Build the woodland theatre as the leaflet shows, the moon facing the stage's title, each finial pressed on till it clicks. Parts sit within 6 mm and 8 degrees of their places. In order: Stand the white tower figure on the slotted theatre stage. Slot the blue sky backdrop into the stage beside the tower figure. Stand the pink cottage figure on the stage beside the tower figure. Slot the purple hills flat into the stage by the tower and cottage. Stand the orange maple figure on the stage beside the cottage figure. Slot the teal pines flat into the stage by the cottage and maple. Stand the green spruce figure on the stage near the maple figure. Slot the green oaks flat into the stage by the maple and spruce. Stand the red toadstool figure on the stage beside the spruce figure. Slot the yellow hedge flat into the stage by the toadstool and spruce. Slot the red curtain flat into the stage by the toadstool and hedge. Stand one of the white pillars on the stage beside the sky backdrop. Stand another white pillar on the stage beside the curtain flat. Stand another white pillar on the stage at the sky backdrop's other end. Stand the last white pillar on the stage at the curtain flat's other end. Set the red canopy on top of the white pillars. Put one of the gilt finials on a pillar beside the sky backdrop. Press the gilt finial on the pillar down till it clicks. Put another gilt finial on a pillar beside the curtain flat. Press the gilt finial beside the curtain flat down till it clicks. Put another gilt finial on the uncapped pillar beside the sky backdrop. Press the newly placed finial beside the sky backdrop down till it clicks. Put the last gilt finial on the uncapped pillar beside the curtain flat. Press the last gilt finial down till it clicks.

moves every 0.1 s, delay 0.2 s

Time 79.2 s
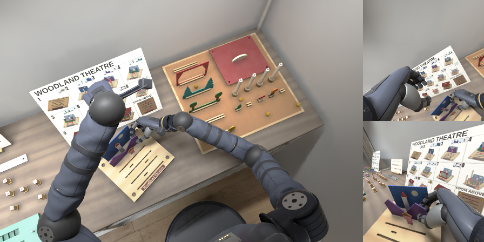C571 R454752322446569452428491568011t515534625i524560625m506560626r490541566l478539560e570744302 L450675326500600500557500418030t515476624i521431626m504431625r488430622l473428609e428666245

R510484511
R512480513t500497500i500503501m500502500
R515475511500500499500
R520473510501501498500i500502500
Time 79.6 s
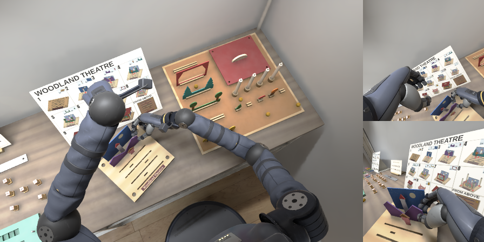C571 R457748325446569452428491568011t515534625i524560625m506560626r490541566l478539560e572743304 L450675326500600500557500418030t515476624i521431626m504431625r488430622l473428609e428666245

R532481511502502497500
R545492515503503496500
R551497516503504496500
R551497516503504496500
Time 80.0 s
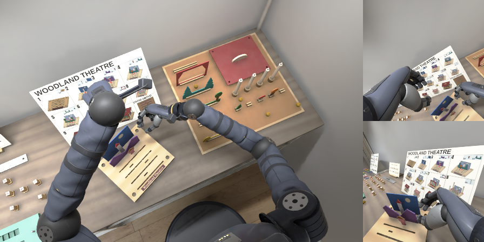C571 R466738330447572454429492570016t515531625i524562625m506562626r490541566l478539560e578739309 L450675326500600500557500418030t515476624i521431626m504431625r488430622l473428609e428666245

R550497516503504495500
R550497517502504495500
R550497517502503495500
R550497516503503496500
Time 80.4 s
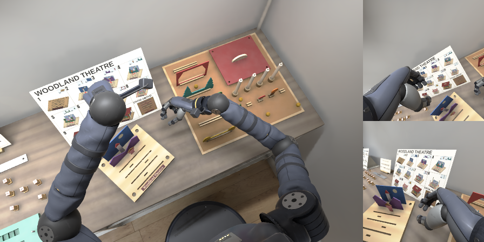C571 R489737338449577461433493574016t515531625i524562625m506562626r490541566l478539560e597735309 L450675326500600500557500418030t515476624i521431626m504431625r488430622l473428609e428666245

R550498516503504496500
R550498516503504495500
R550497517503504495500e535480488
R550497517503504495500
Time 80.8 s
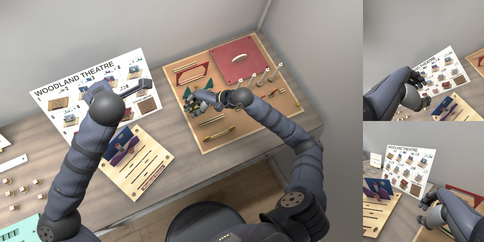C571 R514736347453582468438494578016t515531625i524562625m506562626r490541566l478539560e620725305 L450675326500600500557500418030t515476624i521431626m504431625r488430622l473428609e428666245

R550497516503503495500
R550497516503503495500
R550498516503504495500
R550498517503504495500e520491482
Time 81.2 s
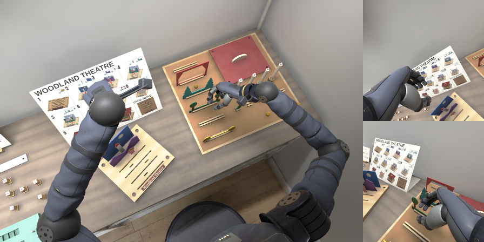C571 R534735354457586474441495581016t515531625i524562625m506562626r490541566l478539560e631718301 L450675326500600500557500418030t515476624i521431626m504431625r488430622l473428609e428666245

R550497516503504495500e514498483
R550498516503504496500
R550498517503504495500
R550498517503504495500
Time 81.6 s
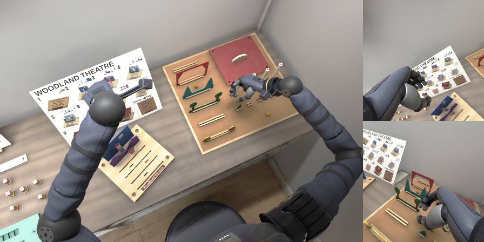C571 R559734362462591482447494584016t515531625i524562625m506562626r490541566l478539560e641713291 L450675326500600500557500418030t515476624i521431626m504431625r488430622l473428609e428666245

R550498516503504495500
R551499516503504495500
R550500517503504495500
R548504516503505494500
